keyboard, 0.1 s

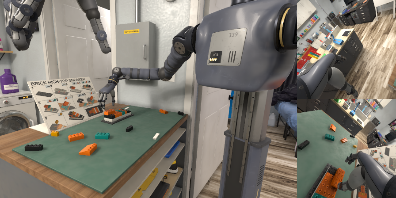R -244 258 1009, 0 100 -1, -53 -1 -85, 71, tips 15 4 125, 23 90 125, 6 90 126, -10 40 66, -21 39 60. L -125 -27 275, 0 100 0, 84 0 55, 96, tips 15 12 123, 21 -106 124, 4 -106 125, -13 -107 122, -28 -104 102. Base. Camera 371, 0 21 98, 100 -2 0

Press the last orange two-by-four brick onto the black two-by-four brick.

R> a7 f2 s20 e2
